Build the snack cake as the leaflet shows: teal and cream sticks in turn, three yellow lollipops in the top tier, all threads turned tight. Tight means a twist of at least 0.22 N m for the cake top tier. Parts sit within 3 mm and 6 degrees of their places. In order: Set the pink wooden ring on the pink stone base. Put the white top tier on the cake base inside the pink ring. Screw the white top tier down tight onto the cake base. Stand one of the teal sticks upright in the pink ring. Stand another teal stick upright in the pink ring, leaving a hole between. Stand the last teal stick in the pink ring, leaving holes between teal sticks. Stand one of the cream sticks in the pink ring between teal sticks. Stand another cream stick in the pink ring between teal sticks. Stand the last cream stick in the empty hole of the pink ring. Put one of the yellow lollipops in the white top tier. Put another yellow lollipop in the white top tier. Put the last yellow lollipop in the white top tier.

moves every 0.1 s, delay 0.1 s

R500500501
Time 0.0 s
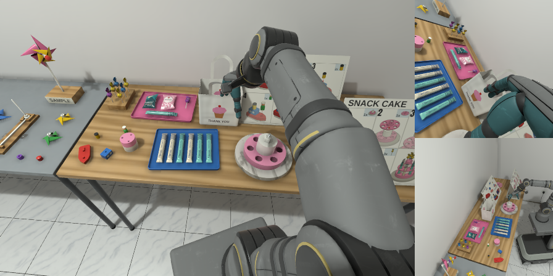C548 R515582358500600500467500594081t513490603i518589604m503590605e531546257

R500498501
R500493501e500493500
R500485501e500484500
R501476501e500476500
R501469501e500472500
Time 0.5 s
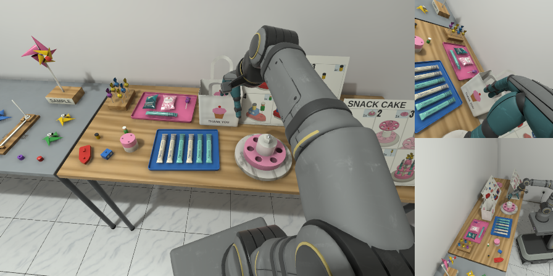C548 R515582358500600500467500594081t513490603i518589604m503590605e531545257

R501466501e500471501
R500467501e500471501
R500470501e500471500
R500470501e500471500
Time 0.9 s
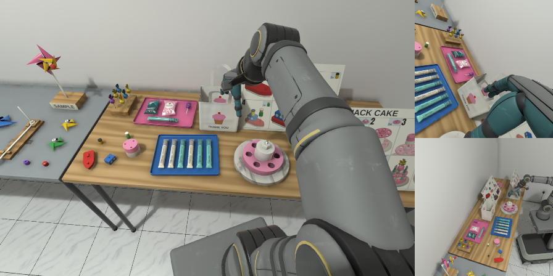C548 R515581358500600500467500594081t513490603i518589604m503590605e531545258

R500470501e500471500
R500472501e500471500
R500472501e500471500
R500472501e500471500
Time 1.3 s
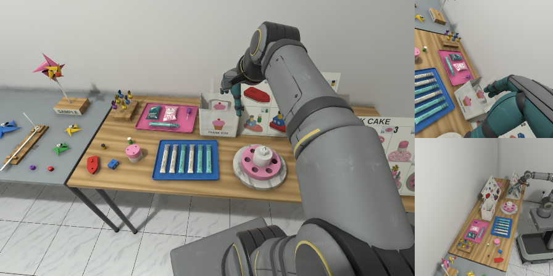C548 R515580359500600500467500594081t513490603i518589604m503590605e531545258

R500473501e500471499
R501477501e500472499
R501485501e500479499
hold
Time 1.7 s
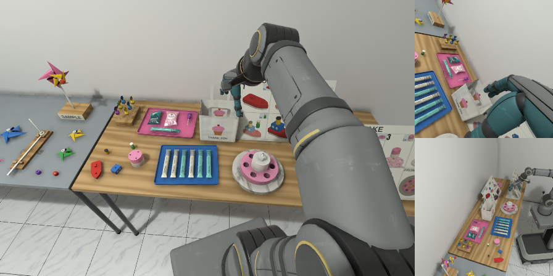C548 R515581359500600500467500594081t513490603i518589604m503590605e531545258

hold
hold
hold
hold
B501495497
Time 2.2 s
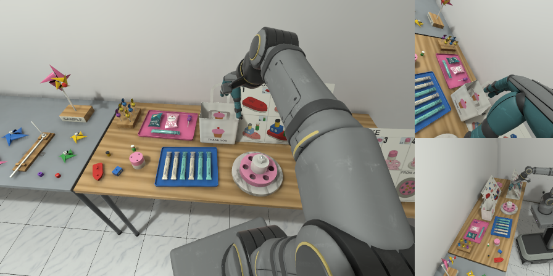C548 R515582359500600500467500594081t513490603i518589604m503590605e531546257

B503486492
R502500502 B504476487
B505468482
B507460477
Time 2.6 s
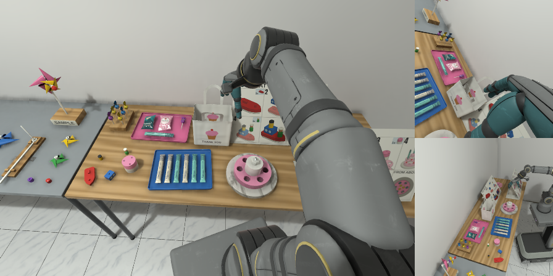C548 R515582359500600500467500594081t513490603i518589604m503590605e530545257

B508452473
B509445470
B510440466
B511435463
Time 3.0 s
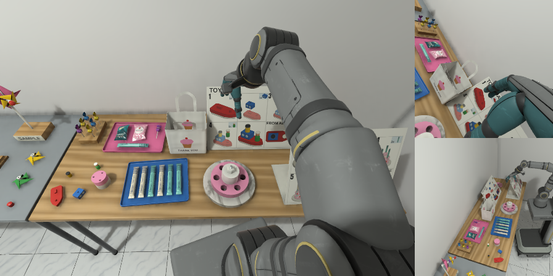C548 R515582359500600500467500594081t513490603i518589604m503590605e529545256

R500500501 B511432462
B511430461
B511429460
B511430461
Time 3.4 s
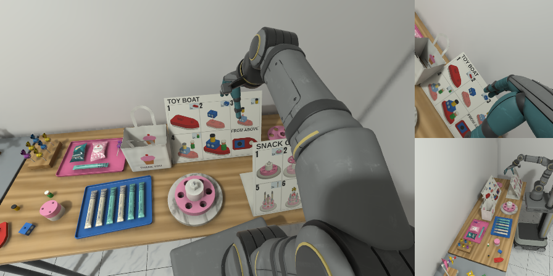C548 R515582358500600500467500594081t513490603i518589604m503590605e528546255

B510432462
B510435463
B510439466
B509445469
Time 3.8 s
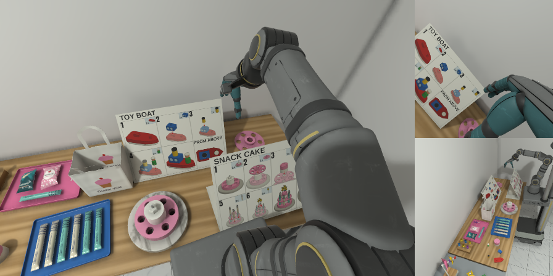C548 R515582358500600500467500594081t513490603i518589604m503590605e528546256

B508452473
B507460477
B506468482
B504477487
